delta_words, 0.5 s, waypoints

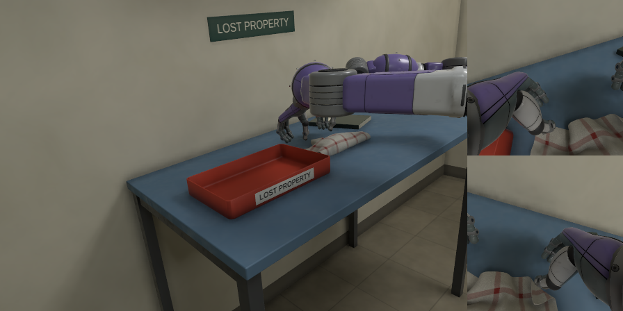R 297 337 1163, -19 97 -15, -37 7 92, 37, tips 15 21 124, 21 73 125, 4 73 125, -12 73 122. L 179 335 1076, 20 97 14, 78 -6 -63, 38, tips 15 -20 124, 21 -73 125, 4 -73 125, -13 -74 122. Base. Camera 381, -4 33 94, 99 12 0

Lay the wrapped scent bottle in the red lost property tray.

R right 40 up 50 away 20 tipaway 3 ccw 12 tipright 1 open 1t500500500m500500500r500500500 L right 30 up 50 near 20 cw 6 tipleft 3 open 41t500521500i500479500m500479500r500480500 B500500500
